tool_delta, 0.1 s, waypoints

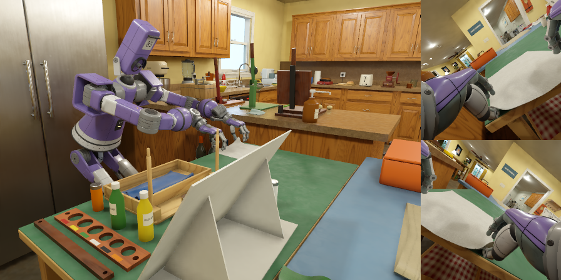R 50 400 1338, 30 93 -22, 73 -37 -58, 30, tips 15 24 124, 24 68 125, 6 69 125, -10 40 66. L 175 400 1501, 29 93 -23, -73 37 57, 32, tips 15 -23 124, 24 -70 125, 6 -70 125, -10 -40 66. Base. Camera 424, 0 26 97, 100 -1 0

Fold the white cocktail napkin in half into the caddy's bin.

R500496501506499500489t500505500i500495500m500493500r500500500 L501504501493499500490t500495500i500507500m500505500r500500501 B500500500
